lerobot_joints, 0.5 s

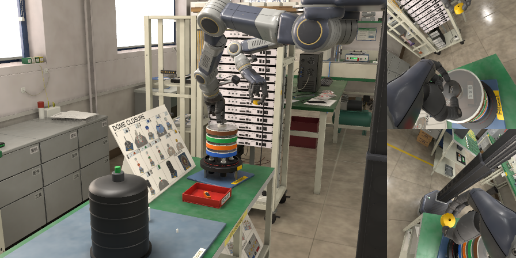R joints 54 86 -105 66 111 -107 -149, 410 -364 287, 0 0 -100, -95 32 0, 24, tips 15 25 124, 24 64 125, 6 64 125, -10 43 56, -22 42 51. L joints -10 95 -140 60 -10 27 125, 481 -141 229, -15 -1 -99, -24 97 2, 22, tips 17 -21 107, 17 -71 108, 7 -45 63, -10 -43 56, -22 -42 51. Torso joints 769. Base. Camera -111 1341 611, 42 -87 -25, -90 -44 0
{"right_j1.pos": 54.2, "right_j2.pos": 86.2, "right_j3.pos": -104.7, "right_j4.pos": 66.1, "right_j5.pos": 111.1, "right_j6.pos": -107.0, "right_j7.pos": -148.9, "right_grip.pos": 25, "right_thumb_x.pos": 14.8, "right_thumb_y.pos": 25.0, "right_thumb_z.pos": 124.0, "right_index_x.pos": 23.7, "right_index_y.pos": 63.5, "right_index_z.pos": 125.0, "right_middle_x.pos": 6.0, "right_middle_y.pos": 63.7, "right_middle_z.pos": 125.3, "right_ring_x.pos": -10.5, "right_ring_y.pos": 43.1, "right_ring_z.pos": 56.1, "right_little_x.pos": -21.9, "right_little_y.pos": 41.9, "right_little_z.pos": 50.9, "left_j1.pos": -9.7, "left_j2.pos": 94.8, "left_j3.pos": -139.9, "left_j4.pos": 59.6, "left_j5.pos": -9.7, "left_j6.pos": 27.2, "left_j7.pos": 125.3, "left_grip.pos": 22, "left_thumb_x.pos": 16.5, "left_thumb_y.pos": -21.4, "left_thumb_z.pos": 106.8, "left_index_x.pos": 17.2, "left_index_y.pos": -71.1, "left_index_z.pos": 107.6, "left_middle_x.pos": 6.5, "left_middle_y.pos": -45.0, "left_middle_z.pos": 62.9, "left_ring_x.pos": -9.8, "left_ring_y.pos": -42.9, "left_ring_z.pos": 55.6, "left_little_x.pos": -22.0, "left_little_y.pos": -42.0, "left_little_z.pos": 50.6, "t1.pos": 769.1, "forward.pos": 0.0, "left.pos": 0.0, "turn_left.pos": 0.0}

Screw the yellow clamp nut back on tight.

{"right_j1.pos": 54.2, "right_j2.pos": 86.1, "right_j3.pos": -104.7, "right_j4.pos": 66.0, "right_j5.pos": 111.1, "right_j6.pos": -107.0, "right_j7.pos": -149.0, "right_grip.pos": 9, "right_thumb_x.pos": 17.1, "right_thumb_y.pos": 41.9, "right_thumb_z.pos": 120.0, "right_index_x.pos": 21.9, "right_index_y.pos": 52.6, "right_index_z.pos": 121.3, "right_middle_x.pos": 5.8, "right_middle_y.pos": 57.7, "right_middle_z.pos": 122.9, "right_ring_x.pos": -10.7, "right_ring_y.pos": 43.4, "right_ring_z.pos": 56.0, "right_little_x.pos": -21.4, "right_little_y.pos": 41.9, "right_little_z.pos": 50.8, "left_j1.pos": -9.6, "left_j2.pos": 92.9, "left_j3.pos": -139.1, "left_j4.pos": 58.5, "left_j5.pos": -11.2, "left_j6.pos": 26.9, "left_j7.pos": 125.4, "left_grip.pos": 7, "left_thumb_x.pos": 17.4, "left_thumb_y.pos": -30.9, "left_thumb_z.pos": 104.1, "left_index_x.pos": 18.7, "left_index_y.pos": -61.2, "left_index_z.pos": 103.7, "left_middle_x.pos": 6.6, "left_middle_y.pos": -45.1, "left_middle_z.pos": 62.9, "left_ring_x.pos": -10.7, "left_ring_y.pos": -42.7, "left_ring_z.pos": 56.1, "left_little_x.pos": -21.3, "left_little_y.pos": -41.1, "left_little_z.pos": 51.5, "t1.pos": 769.7, "forward.pos": 0.1, "left.pos": -0.1, "turn_left.pos": 0.0}
